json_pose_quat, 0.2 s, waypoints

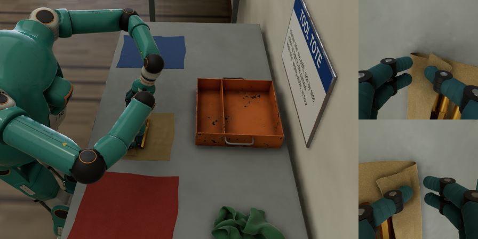R 379 -99 38, -38 -1 -93, -93 0 38, 13, tips 0 -16 146, 12 14 146, -12 15 147. L 396 105 40, -37 0 -93, 93 -1 -37, 14, tips 0 16 146, 12 -15 146, -12 -15 146. Base. Camera 616 -925 1022, -3 70 -71, 100 4 0
{"right": {"position": [0.379, -0.099, 0.038], "rotation": [0.140, 0.696, -0.692, -0.133], "gripper": 0.013, "thumb": [0.000, -0.016, 0.146], "index": [0.012, 0.014, 0.146], "middle": [-0.012, 0.015, 0.147]}, "left": {"position": [0.396, 0.105, 0.040], "rotation": [0.133, -0.697, -0.692, 0.135], "gripper": 0.014, "thumb": [0.000, 0.016, 0.146], "index": [0.012, -0.015, 0.146], "middle": [-0.012, -0.015, 0.146]}, "base": [0.000, 0.000, 0.000]}

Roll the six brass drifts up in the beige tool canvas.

{"right": {"position": [0.379, -0.099, 0.022], "rotation": [0.143, 0.695, -0.691, -0.136], "thumb": [0.000, -0.016, 0.145], "index": [0.012, 0.014, 0.147]}, "left": {"position": [0.396, 0.106, 0.023], "rotation": [0.136, -0.696, -0.691, 0.138], "middle": [-0.012, -0.014, 0.146]}, "base": [0.001, 0.000, 0.000]}
